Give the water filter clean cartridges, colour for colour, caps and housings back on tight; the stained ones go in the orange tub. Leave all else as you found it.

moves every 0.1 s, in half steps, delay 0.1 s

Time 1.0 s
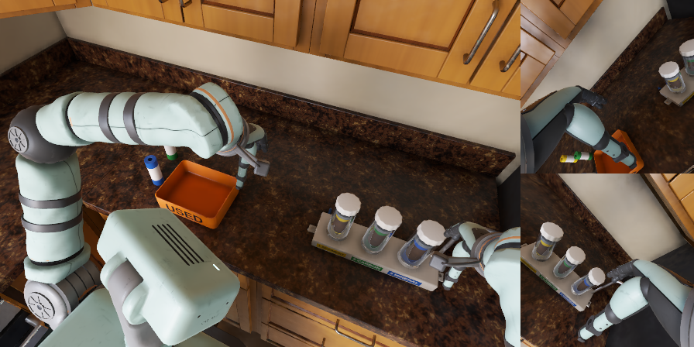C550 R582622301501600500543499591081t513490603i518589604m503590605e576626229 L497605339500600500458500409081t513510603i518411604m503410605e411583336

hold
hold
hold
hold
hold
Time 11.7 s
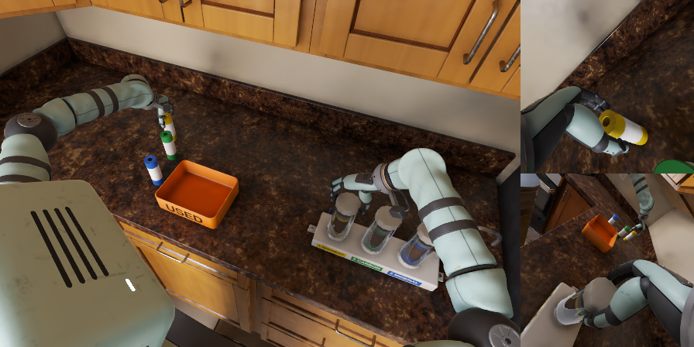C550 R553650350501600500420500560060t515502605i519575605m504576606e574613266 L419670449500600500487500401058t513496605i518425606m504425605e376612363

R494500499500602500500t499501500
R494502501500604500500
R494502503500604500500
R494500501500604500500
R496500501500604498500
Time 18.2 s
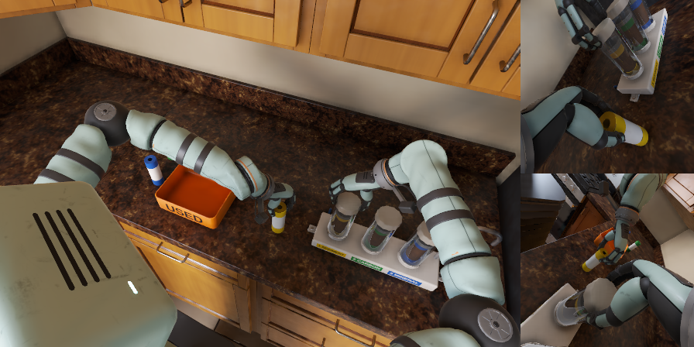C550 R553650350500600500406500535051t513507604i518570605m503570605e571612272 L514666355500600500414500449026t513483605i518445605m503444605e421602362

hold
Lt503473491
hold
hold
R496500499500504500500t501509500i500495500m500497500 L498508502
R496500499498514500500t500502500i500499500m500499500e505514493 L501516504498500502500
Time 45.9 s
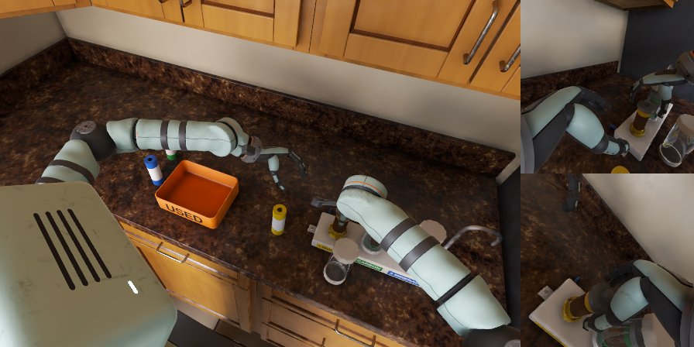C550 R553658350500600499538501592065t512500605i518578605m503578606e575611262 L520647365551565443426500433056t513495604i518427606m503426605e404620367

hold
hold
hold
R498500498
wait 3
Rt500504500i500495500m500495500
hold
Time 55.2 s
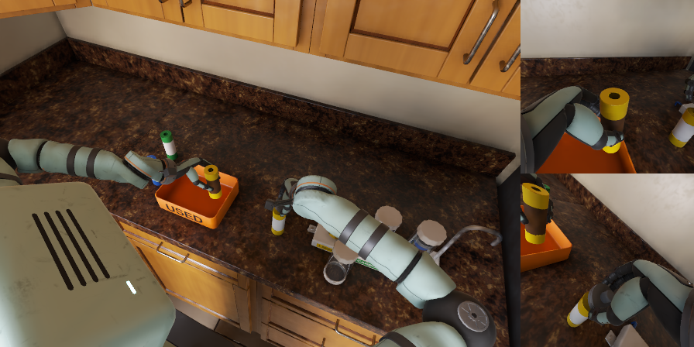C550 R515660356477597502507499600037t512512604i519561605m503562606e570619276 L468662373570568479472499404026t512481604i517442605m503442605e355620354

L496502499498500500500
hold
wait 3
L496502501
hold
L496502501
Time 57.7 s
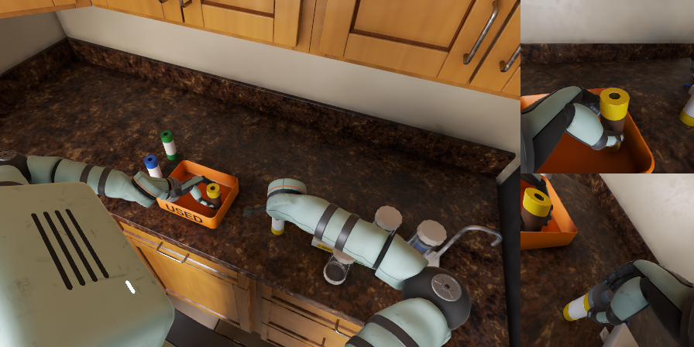C550 R512666357502600501507499600037t514513604i519562605m503562606e564618285 L467679372569570479472499404026t513481604i517442605m503442605e357631354

hold
Rt501526493i498483495
hold
R498504498 Lt502480495i500512497m500507498
R498488498 Lt501493499i500504499m500503499
R500470500500502500500 Lt500501500i500499500m500499500
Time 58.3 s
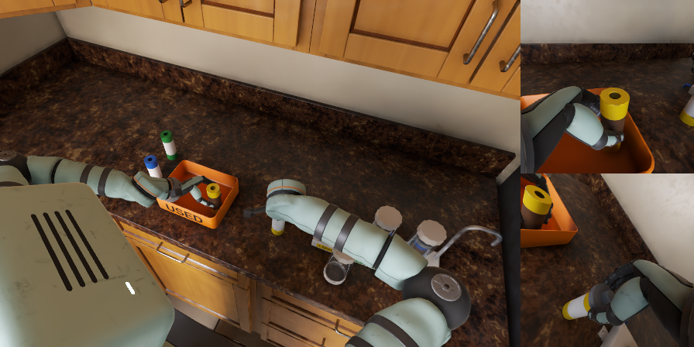C550 R513666356503600501507499600037t513512604i518562605m503562606e564618285 L467679372569570479472499404027t513482604i518442605m503442605e357631354

R508450499500506500500 Lm500498500
R521440495500510500500 Lt499501500i499498500m500498500
R545438491500514500500 Lt499501500i499498500m500497500
R571442487500518500500 Lt500505500i500494500m500495500
R591452484500522500500 Lt500510500i500489500m500490500
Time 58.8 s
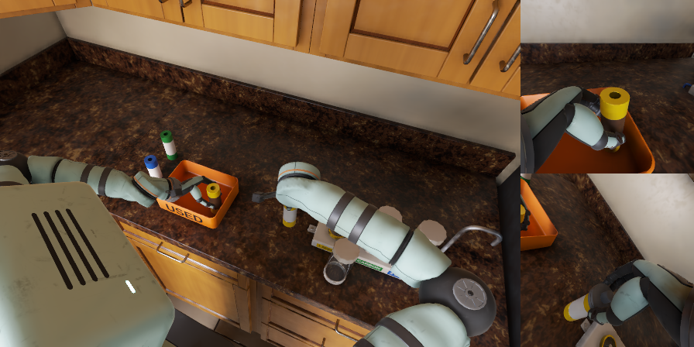C550 R521651355503600501515499599037t513512604i518562605m503562606e566609281 L468680373569570479472499404033t513484605i517439605m503439605e357631354

R601464483500524498500 L496502499t500511500i501488500m500488500
R597480483500522498500
R587496485498518500500 Lt500504500
R569512488498514500500t500527494 Lt500501500
R547524491500510498500 L496500501
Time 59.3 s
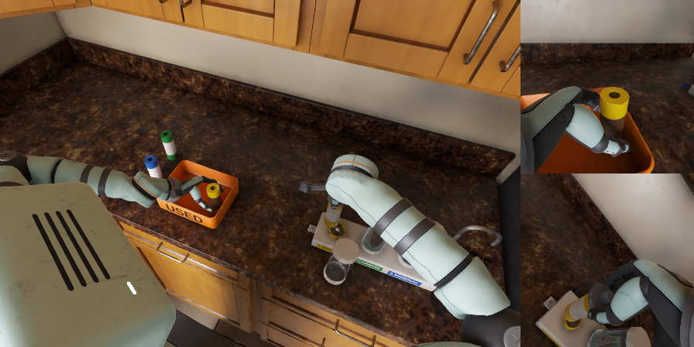C550 R547645351502600500534500594037t513512604i518562605m503562606e572605266 L467680372569570479472499404056t513495605i518427606m503427605e357631354

R526532496500506498500 L496488501
R508532497500504498500 L496472501
R498520498 L496454499
L496440499
L496438499
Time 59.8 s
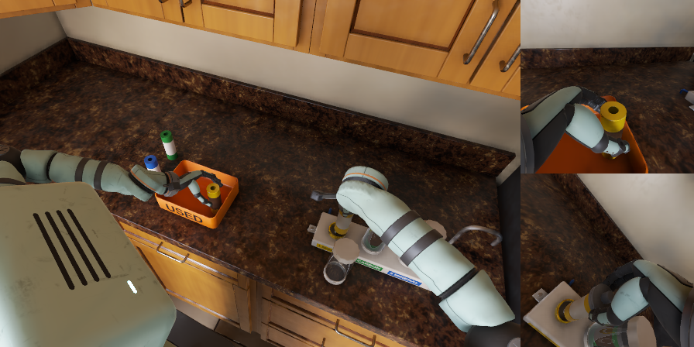C550 R553652350503600500538499592037t511512605i518561605m503562606e574608263 L468671372569570479472498404056t513495605i518427606m503427605e356627354

L496444499
L496454501
Rt503527493i499484496m501490496 L496468501
L496484501
hold
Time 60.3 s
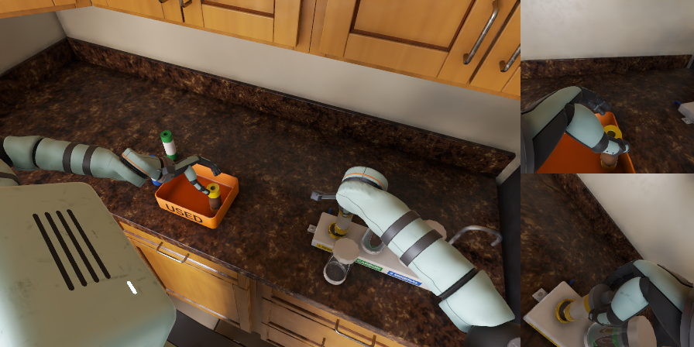C550 R553652350503600500538499592037t511512604i517561605m503562605e574608263 L467659372569570479472499404056t513495605i518427606m503427605e355617354

hold
hold
hold
R498506500503500510500
R500512500507500517500
R500514498506500513500
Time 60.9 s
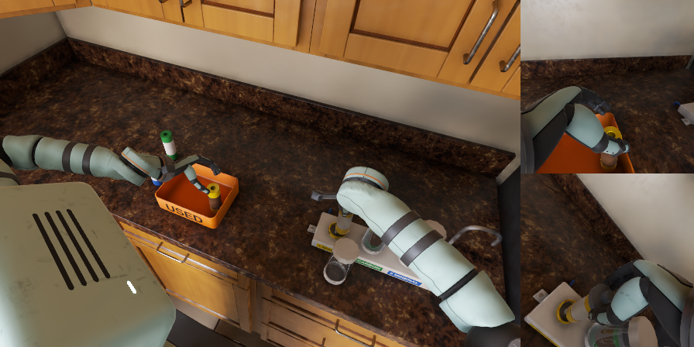C550 R553652351500600500538500592037t512512604i517562605m503562605e575609262 L467658372569570479472499404056t513495605i518427606m503427605e355617354

R498516498
R496520499
R494524501
R496524501
R496524499
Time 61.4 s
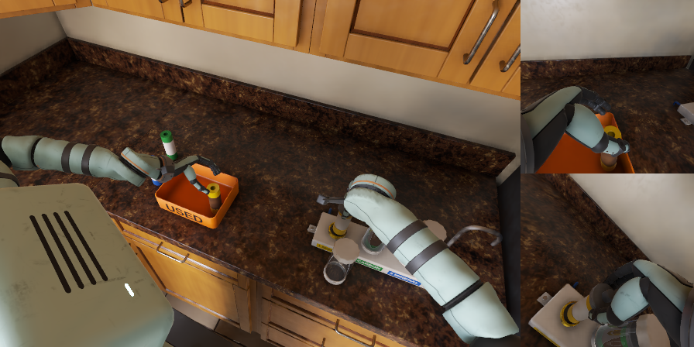C550 R553655351495600504538499592037t512512604i517561605m503562604e576612260 L467658372569570479472499404056t513495605i518427606m503427605e355617354

Rt503524494i500484496m500489498
Rm500487497
hold
hold
R496500499500500500500
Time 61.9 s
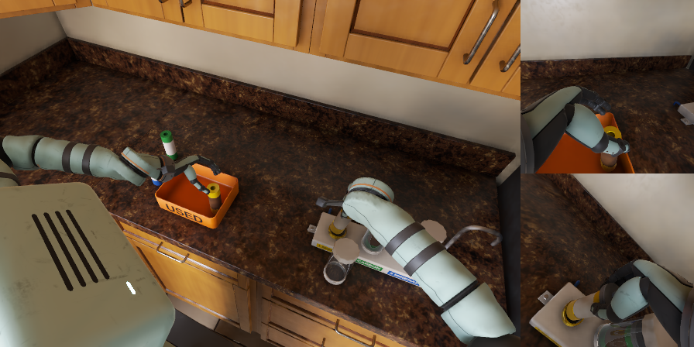C550 R553657351494600503538499592024t514520604i517554604m502559604e576612260 L468658372569570479472499404056t513495605i518427606m503427605e355617354

Rt500522493i500488496m501487496
Rt499521493m502486496
R496500499
Rt499518495i499493498m501488497
Rt500508498i499497499m500495498
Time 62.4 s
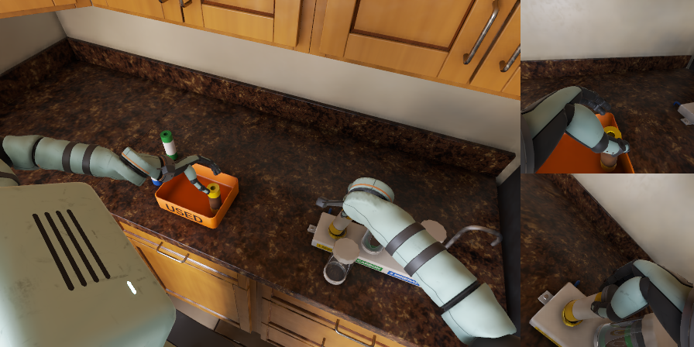C550 R553657351494600503538499592019t514522604i518550603m503558605e576612260 L468658372569570479472499404056t513495605i518427606m503427605e355617354

Rt501500500i500501500m499500499
Rt501499500i500501500m499501499
Rt500499500i500502500m499502500
Rt500498500i500503500m500502500
Rt500496500i500506500m500505500
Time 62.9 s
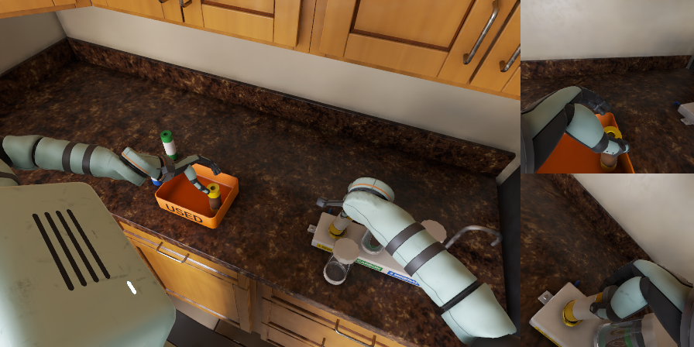C550 R553657351494600503538499592023t515520604i518552604m502560605e576612260 L468658372569570479472499404056t513495605i518427606m503427605e355617354

Rt499490500i500513501m501509500
Ri500513501m501507500
Rt498494500i500511501m501505500
hold
hold
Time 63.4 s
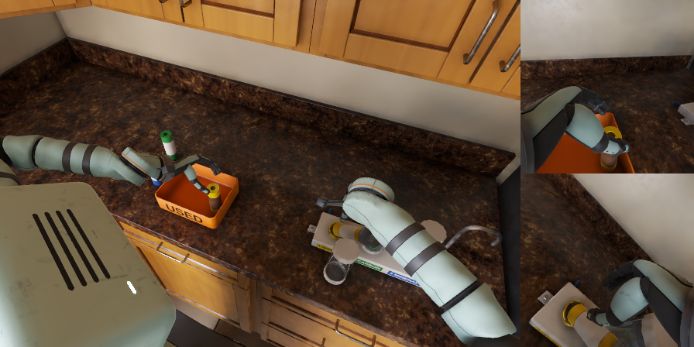C550 R553657351494600503538499592044t513511604i518567605m503568605e576612260 L468658372569570479472499404056t513495605i518427606m503427605e355617354

hold
R496500499
R496496499
R494486499497500494500
R493476497494500489500
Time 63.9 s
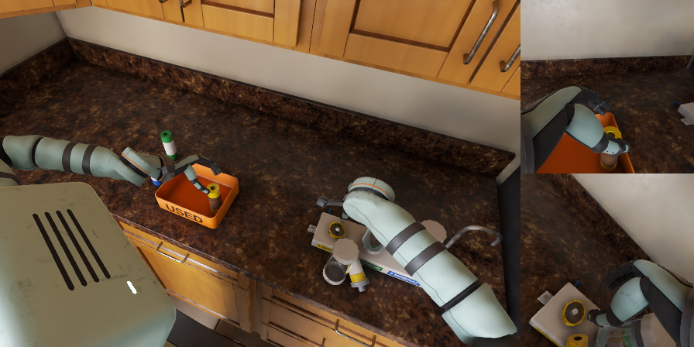C550 R553656351495600503538499592045t513510604i518568605m503569605e576612260 L468658372569570479472499404056t513495605i518427606m503427605e355617354

R491480497495500491500
hold
hold
R498500498
Rt500502500i500498500m500499500
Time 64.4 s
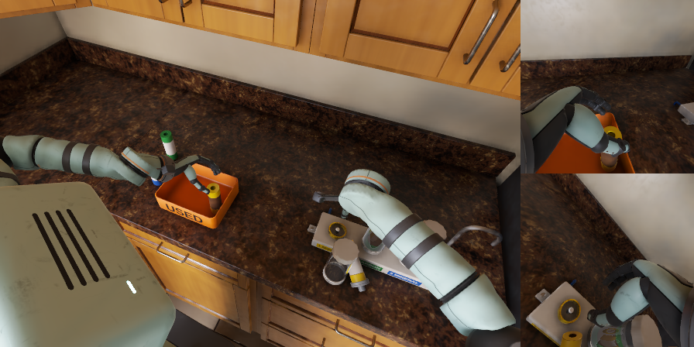C550 R553653350500600500538500592045t513510604i518568605m503569605e575610262 L468658372569570479472499404056t513495605i518427606m503427605e355617354

Rt500508500i500493500m500493500
Rt500512500i500488500m500488500
Rt500505500i500495500m500494500
Rt500507499i500496499
Rt500500501i500498500m500498500
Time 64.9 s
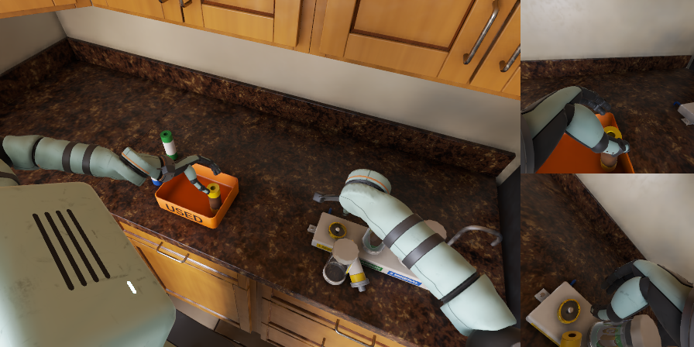C550 R553653350500600500538500592028t513519604i518559605m503560605e575609262 L468658372569570479472499404056t513495605i518427606m503427605e355617354

Rt500502500i500497500m500496500
Rt500502501i500498501
Rt501508498i500496499m500497499
Rt500500501i500500501m500499500
Rt500504499i500497500m500498500
R496502499t501510497i500493498m500496499
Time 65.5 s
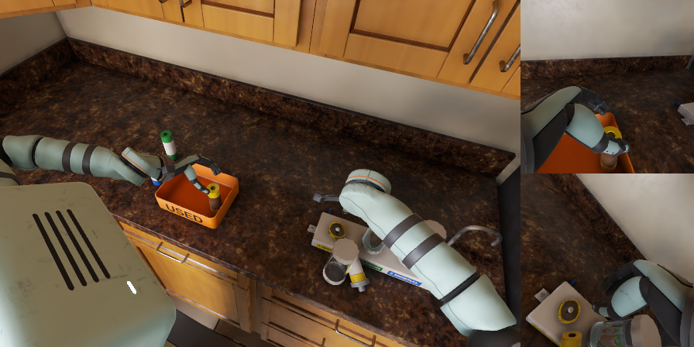C550 R553653350500600500538500592018t513525604i518555605m503556605e575609262 L468658372569570479472499404056t513495605i518427606m503427605e355617354

R496504499t500499500i500501500m500500501
R496506499i500503501
R496510499t499493502i500505501m500502501
R496514499m500501500
R496516501
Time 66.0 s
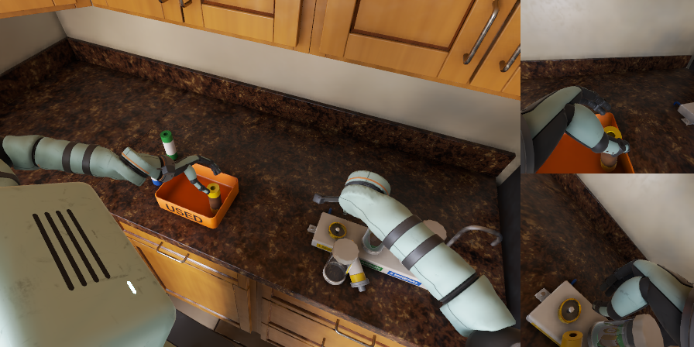C550 R553654350500600500538500592019t513524604i518556605m503556606e575610262 L468658372569570479472499404056t513495605i518427606m503427605e355617354

R496516501
R496516499
R496514499
R496512499
hold
